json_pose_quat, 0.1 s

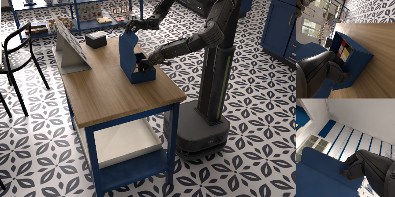R 518 -43 1032, 79 38 -49, 54 -3 84, 0, tips 15 33 104, 20 44 105, 5 42 104, -11 41 102, -23 42 92. L 490 113 835, 42 -3 -91, 6 100 0, 4, tips 13 -31 104, 16 -48 105, 3 -48 105, -11 -48 102, -23 -44 92. Base. Camera 1010 1379 1651, -32 -74 -59, -92 39 0
{"right": {"position": [0.518, -0.043, 1.032], "rotation": [0.210, 0.553, 0.662, 0.460], "gripper": 0.000, "thumb": [0.015, 0.033, 0.104], "index": [0.020, 0.044, 0.105], "middle": [0.005, 0.042, 0.104], "ring": [-0.011, 0.041, 0.102], "little": [-0.023, 0.042, 0.092]}, "left": {"position": [0.490, 0.113, 0.835], "rotation": [0.215, 0.029, 0.976, -0.008], "gripper": 0.004, "thumb": [0.013, -0.031, 0.104], "index": [0.016, -0.048, 0.105], "middle": [0.003, -0.048, 0.105], "ring": [-0.011, -0.048, 0.102], "little": [-0.023, -0.044, 0.092]}, "base": [0.000, 0.000, 0.000]}

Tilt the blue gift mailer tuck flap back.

{"right": {"position": [0.512, -0.042, 1.012], "rotation": [0.282, 0.505, 0.639, 0.507], "thumb": [0.015, 0.060, 0.090], "index": [0.016, 0.029, 0.098], "middle": [0.004, 0.037, 0.101], "ring": [-0.009, 0.035, 0.099], "little": [-0.022, 0.039, 0.091]}, "left": {"position": [0.490, 0.113, 0.836], "rotation": [0.215, 0.028, 0.976, -0.008], "gripper": 0.000, "thumb": [0.016, -0.056, 0.091], "index": [0.016, -0.033, 0.098], "middle": [0.004, -0.040, 0.101], "ring": [-0.010, -0.045, 0.101]}}
